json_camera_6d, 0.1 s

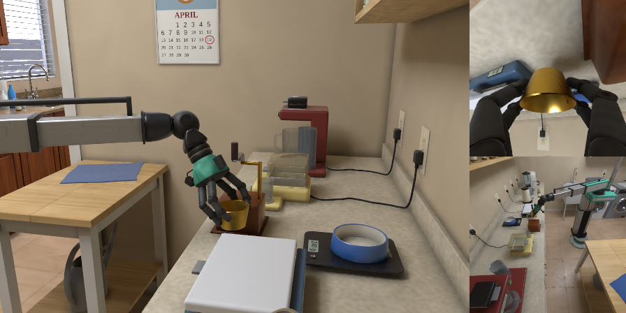R -6 136 942, 48 87 -13, 59 -21 78, 56, tips 19 -36 146, 18 37 146, -18 40 146, -18 -40 147. Camera 474, 0 -97 -26
{"arm": {"position": [-0.006, 0.136, 0.942], "rotation": [-0.652, 0.448, 0.612, 0.588, -0.211, 0.781], "gripper": 0.056, "thumb": [0.019, -0.036, 0.146], "index": [0.018, 0.037, 0.146], "middle": [-0.018, 0.040, 0.146], "ring": [-0.018, -0.040, 0.147]}}

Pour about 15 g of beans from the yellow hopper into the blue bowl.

{"arm": {"position": [-0.006, 0.110, 0.934], "rotation": [-0.656, 0.440, 0.613, 0.588, -0.211, 0.781], "gripper": 0.042, "thumb": [0.018, -0.029, 0.145], "index": [0.018, 0.022, 0.144], "middle": [-0.018, 0.030, 0.145], "ring": [-0.018, -0.028, 0.145]}}
